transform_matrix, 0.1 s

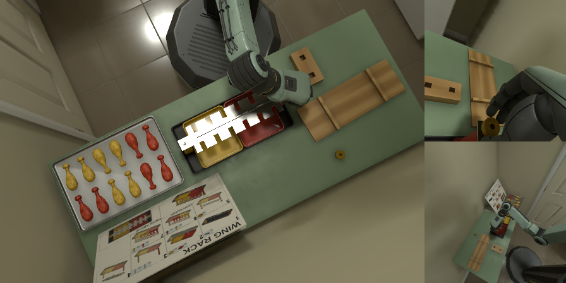R 421 301 1019, 1 0 -100, -27 96 0, 30, tips 19 31 149, 31 81 150, 9 80 150, -13 49 80. Base. Camera 720 199 2028, -11 -5 -99, -31 95 -1
matrix: -0.962 -0.273 0.010 0.421 -0.273 0.962 0.003 0.301 -0.010 0.000 -1.000 1.019; gripper: 0.030; thumb: 0.019 0.031 0.149; index: 0.031 0.081 0.150; middle: 0.009 0.080 0.150; ring: -0.013 0.049 0.080
base: 0.000 0.000 0.000

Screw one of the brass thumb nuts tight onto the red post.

matrix: -0.915 -0.404 0.001 0.420 -0.404 0.915 0.001 0.301 -0.001 0.000 -1.000 1.019; ring: -0.013 0.049 0.079
